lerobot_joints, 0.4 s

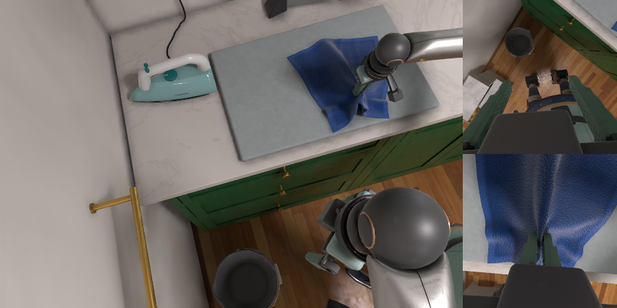R joints 120 76 -119 109 -93 86 -104, 413 -409 1006, 12 -12 -99, -69 -72 1, 7. L joints 159 16 -114 78 -31 98 -129, 352 59 1336, 14 -7 -99, -8 -99 5, 80. Torso joints 375. Camera 396 175 1870, 25 -27 -93, -86 -50 -9
{"right_j1.pos": 120.2, "right_j2.pos": 75.5, "right_j3.pos": -119.3, "right_j4.pos": 109.1, "right_j5.pos": -92.7, "right_j6.pos": 85.7, "right_j7.pos": -104.1, "right_grip.pos": 9, "left_j1.pos": 158.9, "left_j2.pos": 15.6, "left_j3.pos": -114.3, "left_j4.pos": 77.9, "left_j5.pos": -31.4, "left_j6.pos": 97.6, "left_j7.pos": -129.3, "left_grip.pos": 100, "t1.pos": 375.2}

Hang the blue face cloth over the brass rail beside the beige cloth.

{"right_j1.pos": 126.7, "right_j2.pos": 66.1, "right_j3.pos": -113.4, "right_j4.pos": 105.6, "right_j5.pos": -82.9, "right_j6.pos": 94.7, "right_j7.pos": -99.7, "right_grip.pos": 6, "left_j1.pos": 154.8, "left_j2.pos": 24.5, "left_j3.pos": -105.1, "left_j4.pos": 93.9, "left_j5.pos": -45.9, "left_j6.pos": 82.1, "left_j7.pos": -126.2, "left_grip.pos": 100, "t1.pos": 375.1}
